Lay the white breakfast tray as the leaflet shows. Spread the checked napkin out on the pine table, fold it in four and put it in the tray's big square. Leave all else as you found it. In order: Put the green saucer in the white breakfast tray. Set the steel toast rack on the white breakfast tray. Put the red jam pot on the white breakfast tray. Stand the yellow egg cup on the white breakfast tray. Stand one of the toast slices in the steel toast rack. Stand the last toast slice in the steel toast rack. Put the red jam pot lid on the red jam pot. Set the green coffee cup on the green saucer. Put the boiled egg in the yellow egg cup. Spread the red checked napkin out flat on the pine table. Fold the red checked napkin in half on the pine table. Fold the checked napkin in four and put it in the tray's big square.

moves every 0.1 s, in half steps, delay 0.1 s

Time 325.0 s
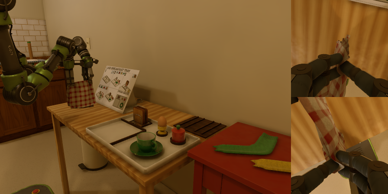C515 R387556538500600500533500406000t500491644i512503645m488503646e363549457 L408556558500600500572500431000t500509645i512496647m488497646e323540543

hold
hold
B500499500
B500493500
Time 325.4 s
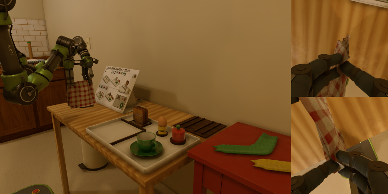C515 R387556538500600500533500406000t500491644i512503645m488503646e363549457 L408556558500600500572500431000t500509645i512496647m488497646e323540543

B500481500
B499466500
B499454500
B499445500
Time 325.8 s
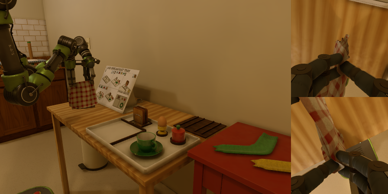C515 R393556532500600499533499406000t500491644i512503645m488503646e368549452 L413556552500600499572500431000t500509645i512496647m488497646e328540538

B499439500
B499438500
B499441500
B499447500
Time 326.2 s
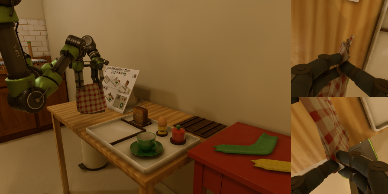C515 R411556511500600500533500406000t500491644i512503645m488503646e384549433 L431556531500600500572500431000t500509645i512496647m488497646e344540520

B499455500
B499466500
B499480500
hold
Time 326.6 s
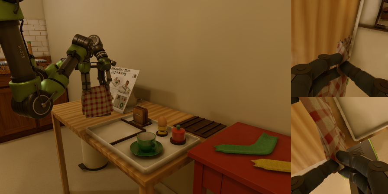C515 R422556498499600500533500406000t500491644i512503645m488503646e397549418 L443556518499600500572501431000t500509645i512496647m488497646e357540505

hold
hold
hold
hold
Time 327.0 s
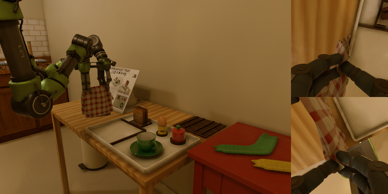C515 R421556499500600500533500406000t500491644i512503645m488503646e398549417 L442556519500600500572500431000t500509645i512496647m488497646e358540504

hold
hold
hold
hold
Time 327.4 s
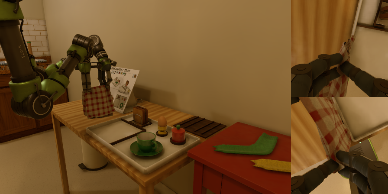C515 R422556497500600500533500406000t500491644i512503645m488503646e398549417 L443556517500600500572500431000t500509645i512496647m488497646e358540504

hold
hold
hold
hold
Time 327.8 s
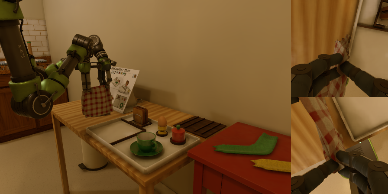C515 R422556498500600500533500406000t500491644i512503645m488503646e398549417 L442556518500600500572500431000t500509645i512496647m488497646e358540504

hold
hold
hold
hold
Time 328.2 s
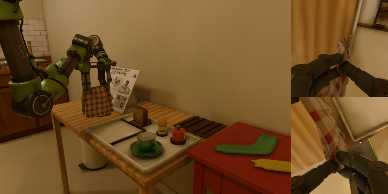C515 R422556498500600500533500406000t500491644i512503645m488503646e398549417 L442556518500600500572500431000t500509645i512496647m488497646e358540504

hold
hold
hold
hold
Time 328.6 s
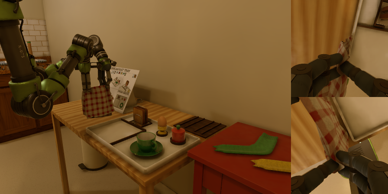C515 R422556498500600500533500406000t500491644i512503645m488503646e398549417 L442556518500600500572500431000t500509645i512496647m488497646e358540504

hold
hold
hold
hold
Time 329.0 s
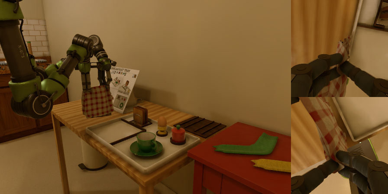C515 R422556498500600500533500406000t500491644i512503645m488503646e398549417 L442556518500600500572500431000t500509645i512496647m488497646e358540504

hold
hold
hold
hold
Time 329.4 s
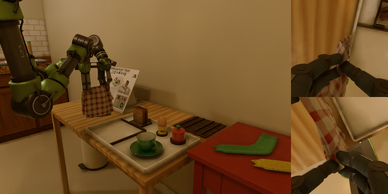C515 R422556498500600500533500406000t500491644i512503645m488503646e398549417 L442556518500600500572500431000t500509645i512496647m488497646e358540504

R503504495 L503502495
R508508490 L508508490
R517518482 L517518482
R525528472500498500500 L527528472
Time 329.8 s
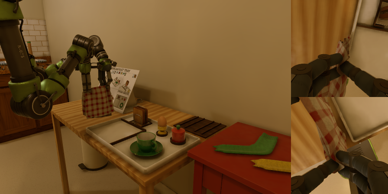C515 R422557497500600500533500406000t500491644i512503645m488503646e397549417 L443557517500600500572500431000t500509645i512496647m488497646e358540503

R535540462 L536540464500502498500
R544550454 L544550454
R549560449500496498500 L547558450
R550566447 L550564445500504500500
